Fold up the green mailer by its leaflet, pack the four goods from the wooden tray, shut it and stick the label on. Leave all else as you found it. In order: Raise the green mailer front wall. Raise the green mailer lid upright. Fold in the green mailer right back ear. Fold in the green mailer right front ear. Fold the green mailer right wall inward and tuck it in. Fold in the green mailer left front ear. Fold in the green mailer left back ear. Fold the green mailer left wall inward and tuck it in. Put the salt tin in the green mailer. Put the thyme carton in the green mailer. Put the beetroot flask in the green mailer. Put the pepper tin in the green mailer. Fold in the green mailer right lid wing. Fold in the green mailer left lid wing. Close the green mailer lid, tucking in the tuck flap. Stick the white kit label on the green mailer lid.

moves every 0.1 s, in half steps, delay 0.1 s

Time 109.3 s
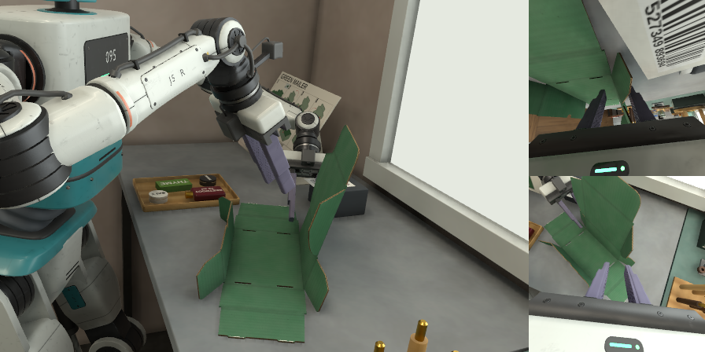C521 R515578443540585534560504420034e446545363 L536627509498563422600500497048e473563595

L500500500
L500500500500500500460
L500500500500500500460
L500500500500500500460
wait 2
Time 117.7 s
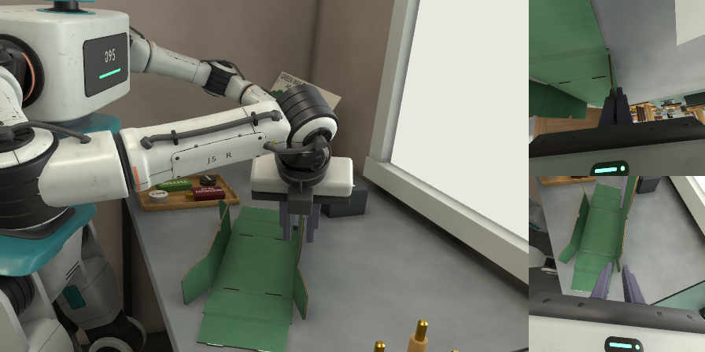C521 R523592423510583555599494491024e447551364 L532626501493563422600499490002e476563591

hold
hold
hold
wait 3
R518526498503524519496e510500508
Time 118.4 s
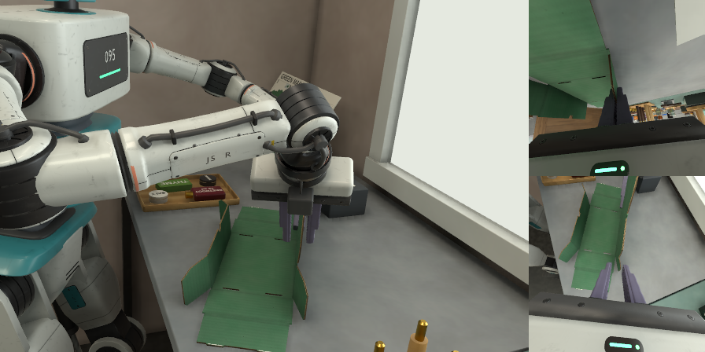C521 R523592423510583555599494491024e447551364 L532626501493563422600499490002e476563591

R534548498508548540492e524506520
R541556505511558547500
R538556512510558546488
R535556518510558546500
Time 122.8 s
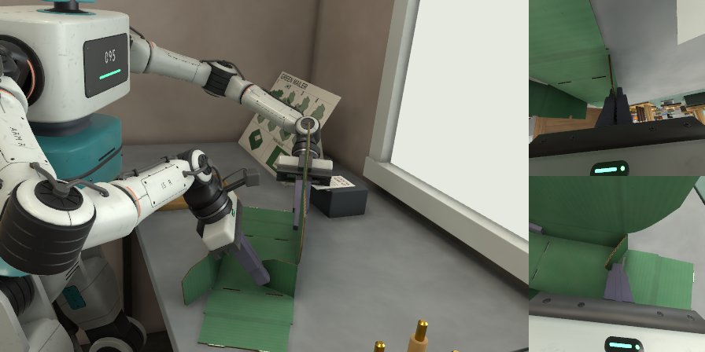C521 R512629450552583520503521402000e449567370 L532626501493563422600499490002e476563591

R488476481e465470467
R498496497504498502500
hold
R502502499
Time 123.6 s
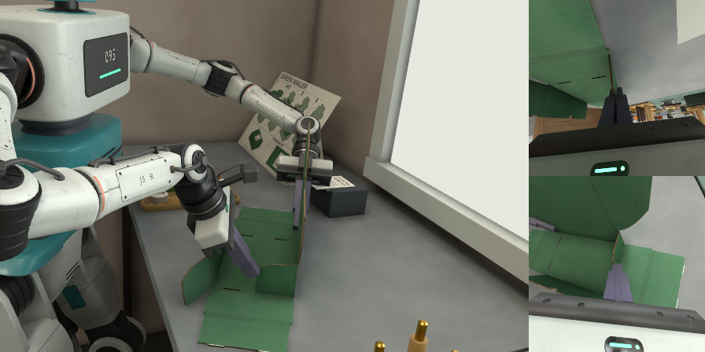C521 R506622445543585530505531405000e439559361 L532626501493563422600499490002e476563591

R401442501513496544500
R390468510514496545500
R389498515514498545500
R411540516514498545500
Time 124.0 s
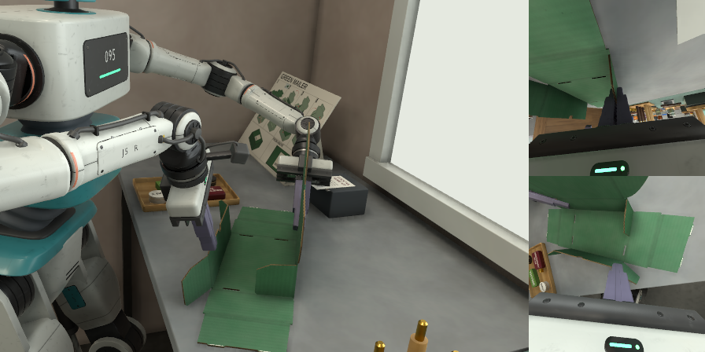C521 R485611446515590540495542409000e433552357 L532626501493563422600499490002e476563591

R445580514513498544500e511526510
R485578498509498532500
R522542474504498514500
R543516459
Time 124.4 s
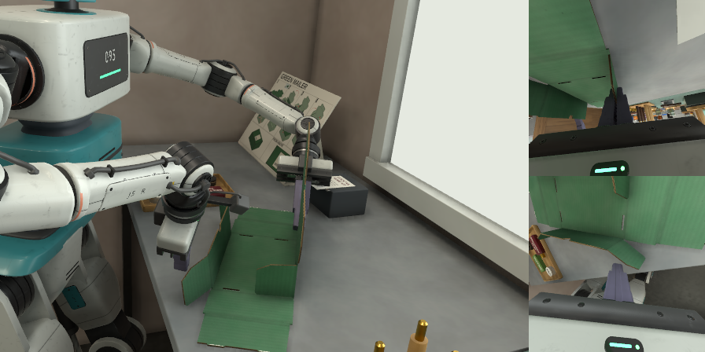C521 R475625447491587548484546413000e434556357 L532626501493563422600499490002e476563591

R550510459
R554508469493500500500
R558506483485498498500
R560506498480498494500
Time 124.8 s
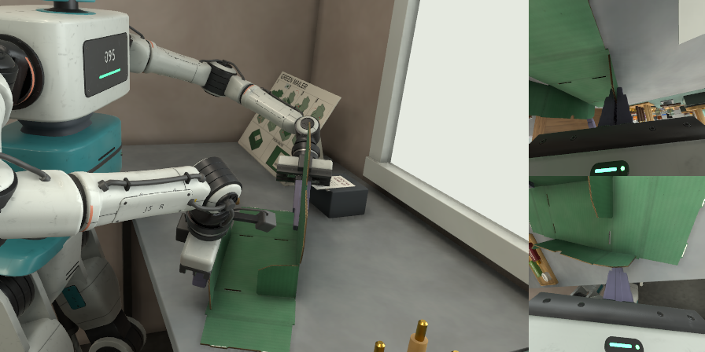C521 R486626439491589545485544411000e435557358 L532626501493563422600499491002e476563591

R557510511478498495500
R550514523479498497500
R548520538482500495500
R540526553485500495500
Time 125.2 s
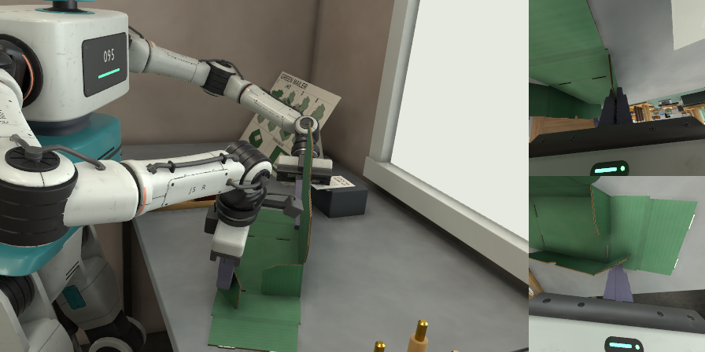C521 R496627441491596528488527405000e451557368 L534626502496563422600497493003e475563592

R535534567488498496500
R527540580491498496500e560510566 L477518474
R504504500501500502510 L502506496500500500500
R493492478495500503505
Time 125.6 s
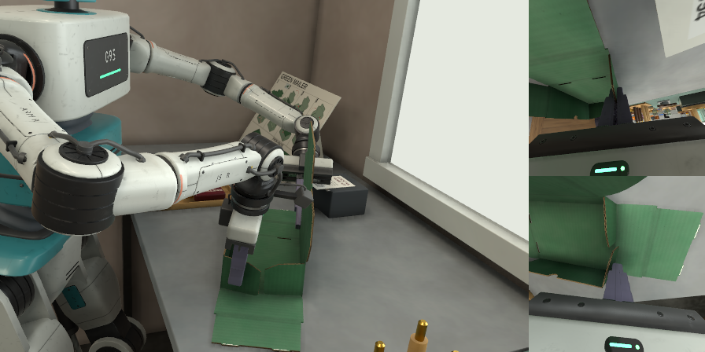C521 R500629446491597522488521403000e457557374 L533627502496563422600498493003e475563593

R495490489 L509504511500498500500
hold
R502502499
hold
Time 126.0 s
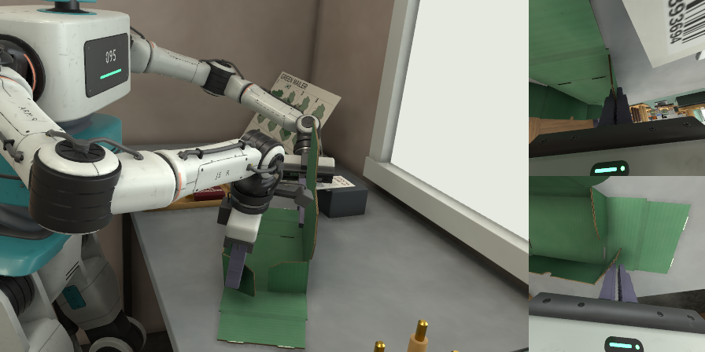C521 R499627443490598520488519402000e457556373 L535627505497563422600497495002e475563593

hold
hold
R505506497514498500500 L499510498
R510510494527496497500 L499516498
R511510491525496498500 L499518498
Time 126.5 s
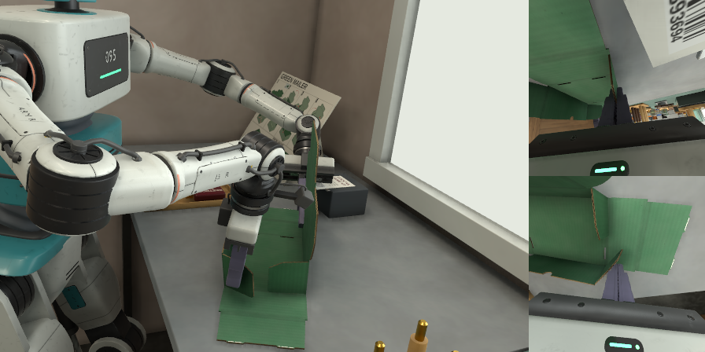C521 R499628443490596527489525404000e453558370 L535627504497563422600497494002e475563593

R510508494518498498500 L499522498
hold
hold
hold
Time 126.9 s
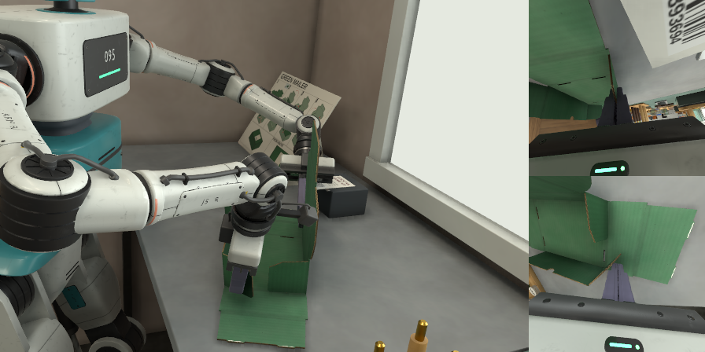C521 R501629441491593537491536407000e450559368 L535627504497562422600497494002e475563593

R504502502
R508502505497498499500
R511502507
R511504507497500499500
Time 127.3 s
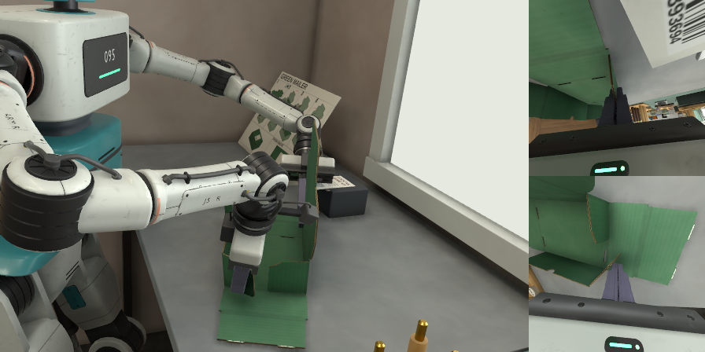C521 R501629442491593536492535407000e451559369 L535627504497563422600497494002e475563593

R510504505496500500500
R511504507496500500500
R511502507497500499500
R510504508497500499500
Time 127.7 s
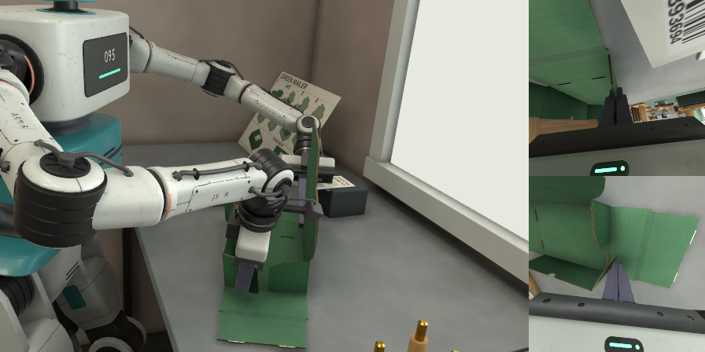C521 R503630444491594533492532406000e454560371 L535627504497563422600497494002e475563593

R510504508496500498500
R510504508494500499500
R510504508 L497522499
R508504509497500499500
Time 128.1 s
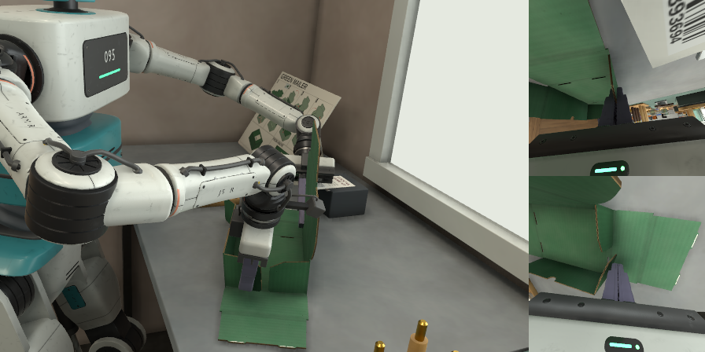C521 R505630445492595530492529405000e456559374 L535627504497562422600497494002e475563593

R508504509497500499500
R508502509497500499500
R508502509497500499500
R506504510497500499500
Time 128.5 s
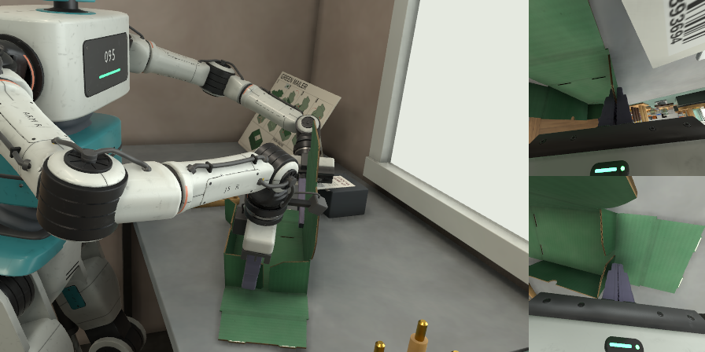C521 R506630447493596528492528404000e458560375 L535627504498562422600497494002e475563593

R506504510496500500500
R506504510
R506504510
R505504511497500499500
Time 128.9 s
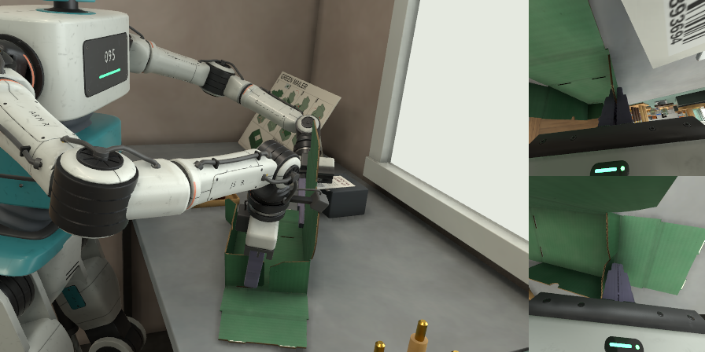C521 R507631449493596526493525404000e461560378 L535627504498562422600497495002e475563593

R505504511
R505504511498498501500
R504504507498500501500
hold
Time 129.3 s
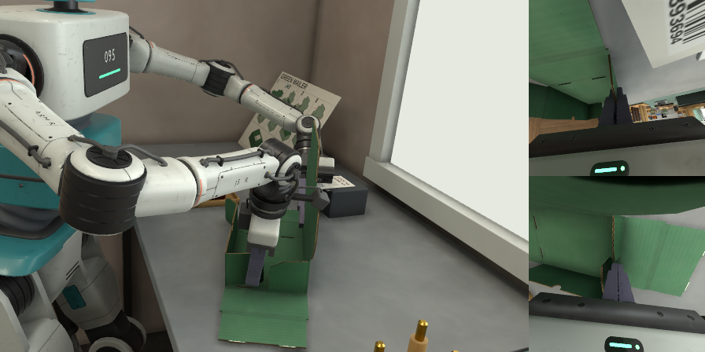C521 R508631451492597524493523403000e462560380 L535627504497562422600497494002e475563593

hold
hold
R499506522494498502500
R494510544489498505500
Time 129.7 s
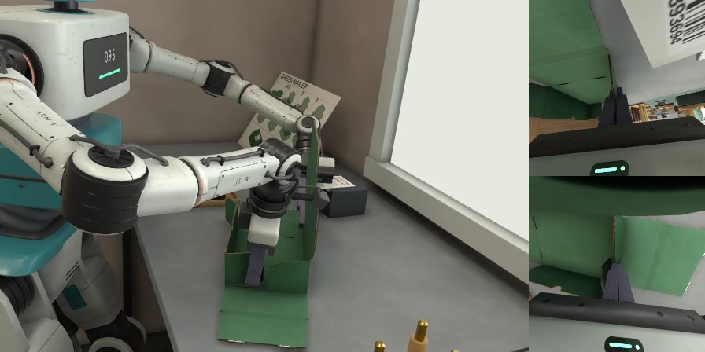C521 R508631452492597523493523403000e462560380 L535627504497562422600497494002e475563593

R488510548487498506500
R485508540489500505500e526494541
R484506527492500503500
R486504518497500502500
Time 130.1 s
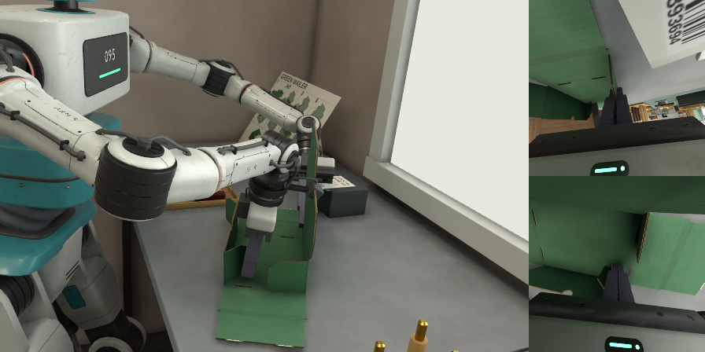C521 R504633461489598514493513401000e470559391 L535627504497562422600497494002e475563593

R485504514498500504500
R488504510497500502500
R493502507
hold
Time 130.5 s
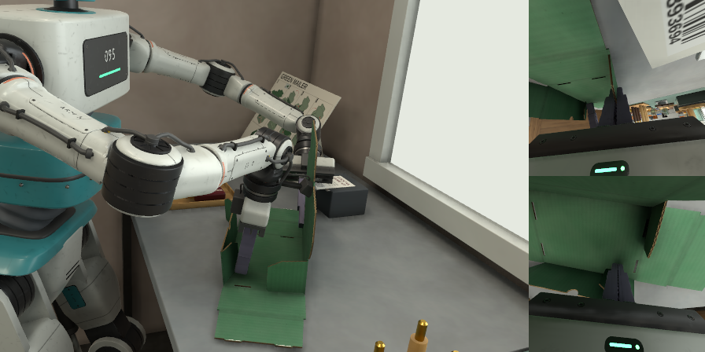C521 R502633464488599512493511401000e470559392 L535627504497562422600497494002e475563593

hold
hold
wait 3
R505502497
R520498487504500500500
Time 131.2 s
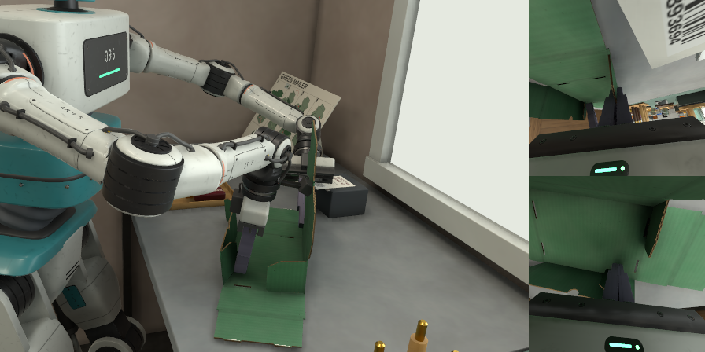C521 R502633464488598512493511401000e470559392 L535627504497562422600497494002e475563592

R535494473510500496500
R539490457513502494500
R533484444513502494513
R522472430508500495500
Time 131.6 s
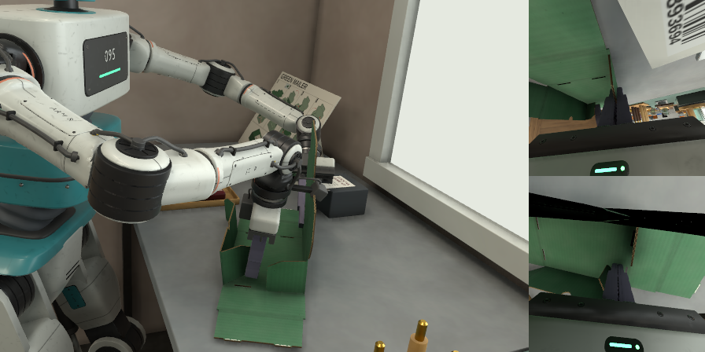C521 R508631457491598519493519402000e468559387 L535627504497562422600497494002e475563593

R513466419501500494538
R506468401491500494500e464468447
R502478390484500493540e461468449
R502504390481500493540e461482456
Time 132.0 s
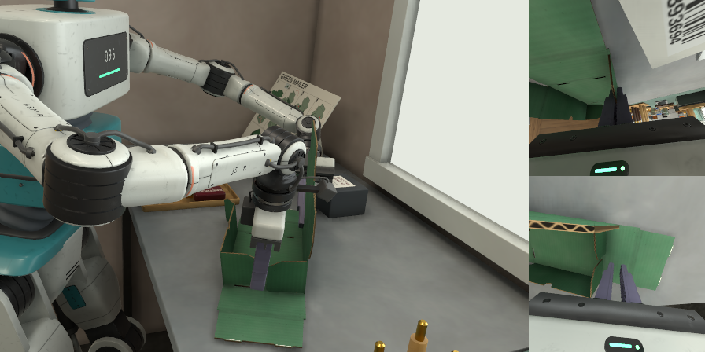C521 R510624434497599516494516401036e457553373 L535627504497562422600497494002e475563593

R501530400481498493534e464496466
R501538438488498496500
R501534476492500498500
R502520496
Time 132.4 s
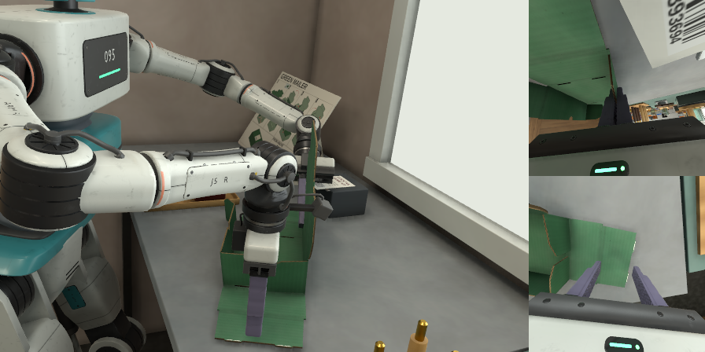C521 R509630420500600507495507400070e452554368 L535627504497562422600497494002e475563593

R503508501
hold
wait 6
R501512502
R499524506
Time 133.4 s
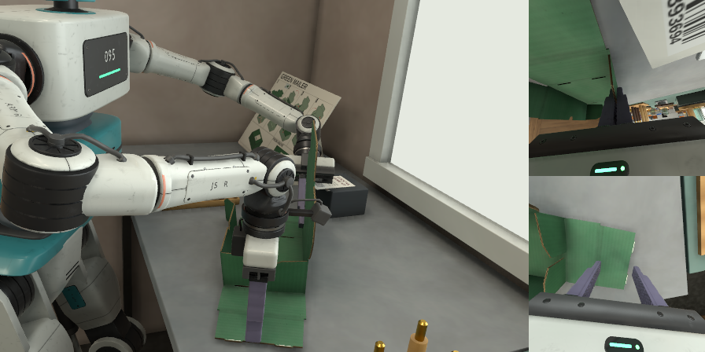C521 R509631420500600506495506400070e452554368 L535627504497562422600497494002e475563593

R497530507500502500500
R500526507
R502516511
R501506513
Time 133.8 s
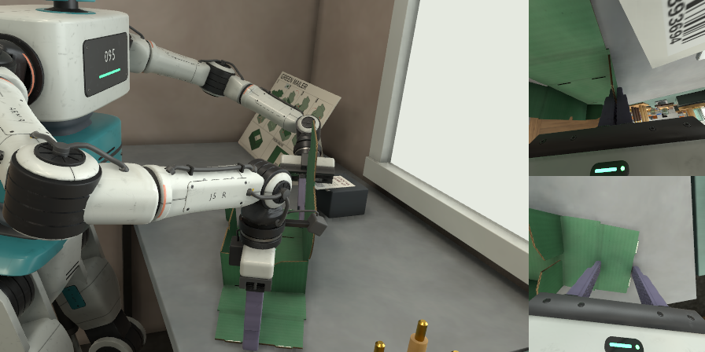C521 R509636421501600505494505400071e452556369 L535627504497562422600497494002e475563593

R502506518
R503504519
R502498518
R502488518
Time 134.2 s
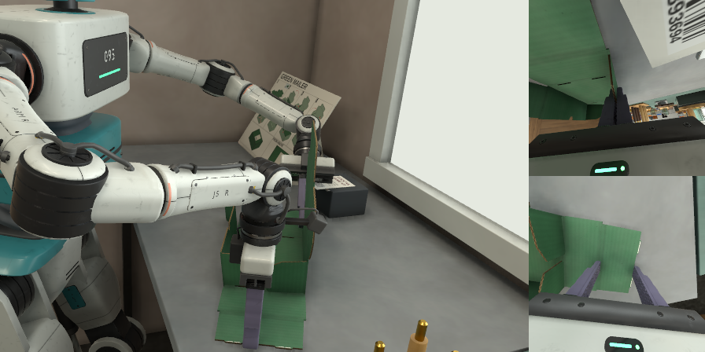C521 R508636423500600504494504400072e454557370 L535627504497562422600497494002e475563593

R505476518
R507466522
R508460531
R506456539
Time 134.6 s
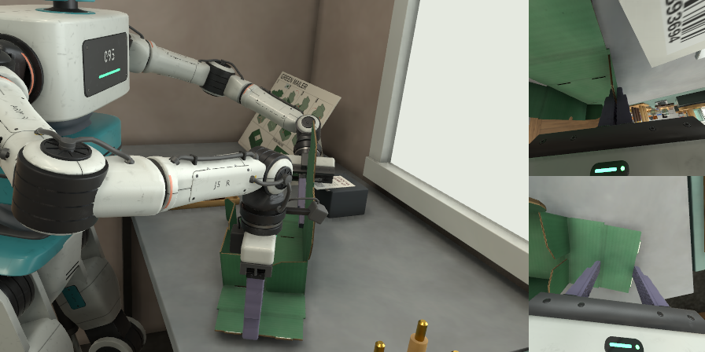C521 R509630424500600503493503400072e455554371 L535627504497563422600497494002e475563593

R507460548
R507466552
R506476555e522486519
R505486549
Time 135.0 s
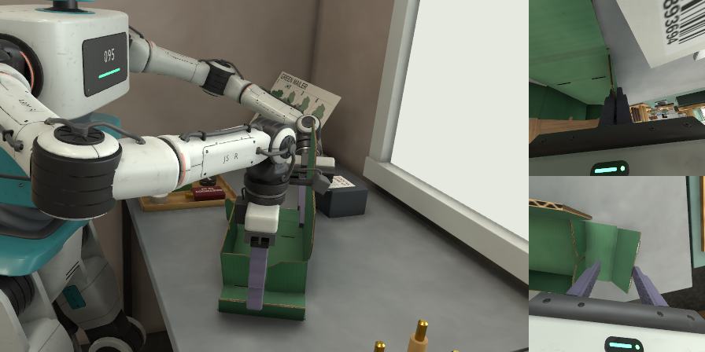C521 R509622431500600504494504400071e458552373 L536627505497563422600497494002e475563593

R503488538
R501492523503500501496 L498522497
R500502486
R501510450503500501473
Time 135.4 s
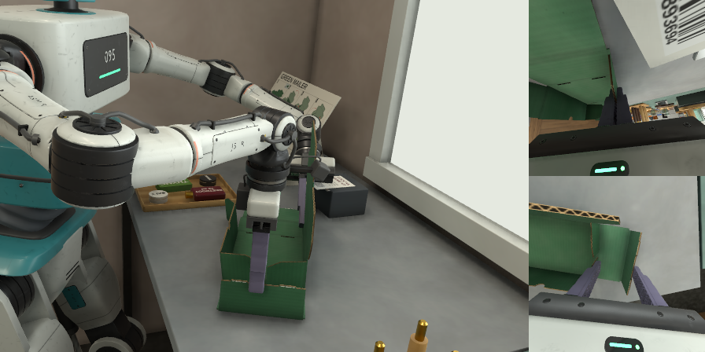C521 R509620437500600505494505400070e461550376 L536627505497563422600497494002e475563593

R500512429
R497508428503500501460
R500506436504500500462
R504506443507500500469
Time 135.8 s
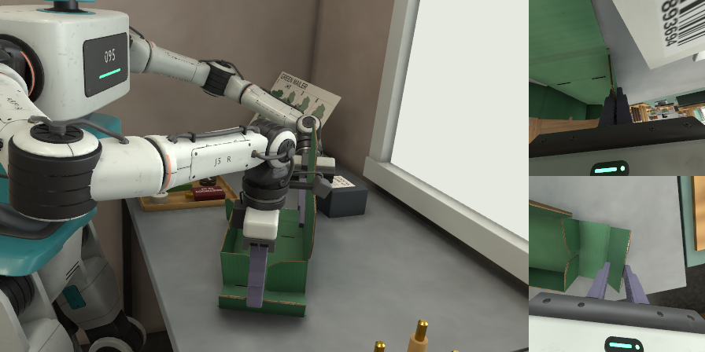C521 R509622422500600507494507400021e454551369 L536627505497563422600497494002e475563593

R506510449512500500500
R504518457516500499500
R503534472519500500500 L496522498
R504546483519500500500
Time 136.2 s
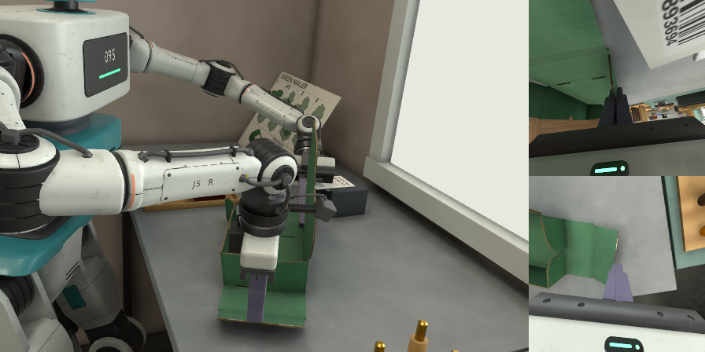C521 R509626412501598519494519402000e444553362 L536627505497563422600497494002e475563593

R504550495513500499500
R503544505509500499500
R502512525e508500505
R503476543502500499510
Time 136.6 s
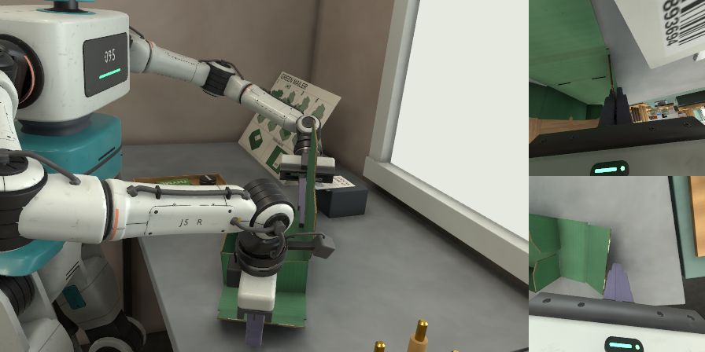C521 R509634412501596526494526404000e442557362 L536627505497563422600497494002e475563593

R505452549500500500500
R505448549501500502523
R504448545498500501500
R504448545496500500511
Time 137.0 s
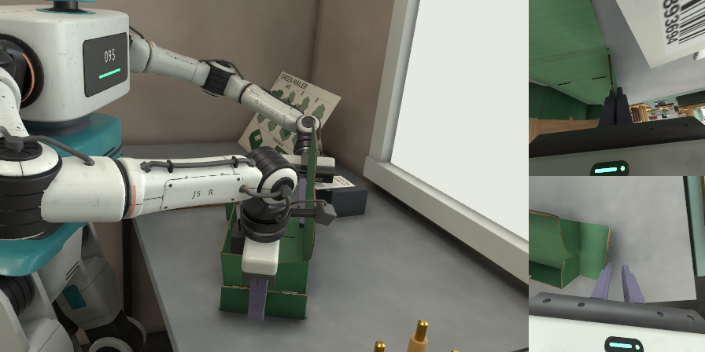C521 R510622423502597526494526404023e446553364 L536627505497563422600497494002e475563593

R504452547491500501500
R505456549488500500513
R504464552487500501500
R505472556487500501510e548480543
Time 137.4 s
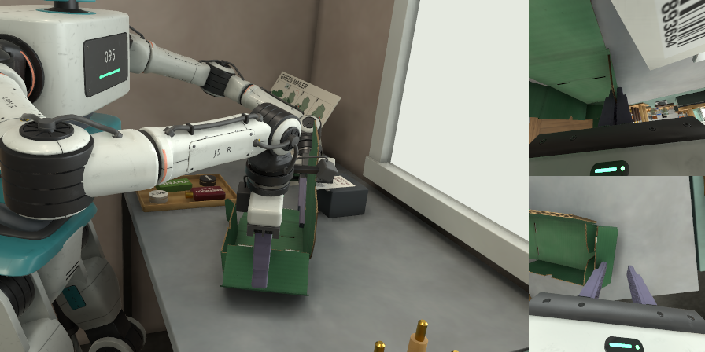C521 R510612433501598518494518402046e455549370 L536627505497562422600497494002e475563593

R505482561487500501500e550480549
R506492562486500500506e550486556
R504506563484500501500e548494562
R505516561487500501500e544498562
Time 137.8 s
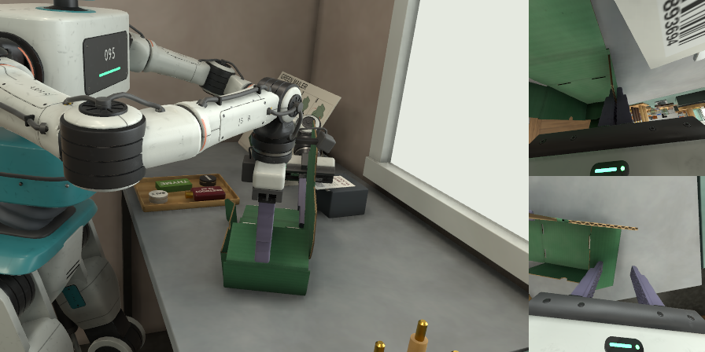C521 R511609447501600507494507400062e466546382 L536627505497563422600497494002e475562592

R504530552489500502500e534508554
R504534540493500500500e524510542
R502526522
hold
